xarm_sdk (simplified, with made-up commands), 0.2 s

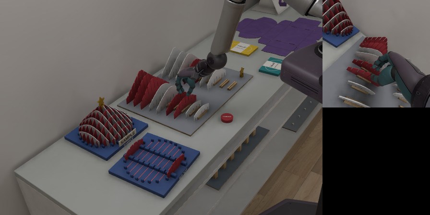R 524 299 101, 15 6 -99, 92 37 16, 17, tips 15 30 124, 24 63 126, 6 62 126, -10 40 66, -22 39 59. Base. Camera -657 1034 997, 73 -38 -57, -51 -86 -7
arm.set_servo_cartesian([524.1, 299.4, 100.7, 170.7, 0.1, 111.7])
arm.set_gripper_position(152)
arm.move_thumb(14.7, 30.4, 124.2)
arm.move_index(23.6, 62.8, 125.5)
arm.move_middle(6.2, 62.4, 125.6)
arm.move_ring(-9.8, 40.2, 65.6)
arm.move_little(-21.6, 39.2, 59.2)
base.move(0.0, 0.0, 0.0)

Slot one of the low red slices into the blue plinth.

arm.set_servo_cartesian([526.8, 298.2, 98.3, 170.5, 0.2, 111.7])
arm.set_gripper_position(153)
arm.move_thumb(14.5, 30.3, 124.7)
arm.move_index(23.6, 62.7, 125.5)
arm.move_middle(6.1, 61.9, 124.7)
arm.move_ring(-9.8, 40.2, 65.7)
arm.move_little(-21.4, 39.2, 59.3)
base.move(-0.1, 0.1, 0.0)
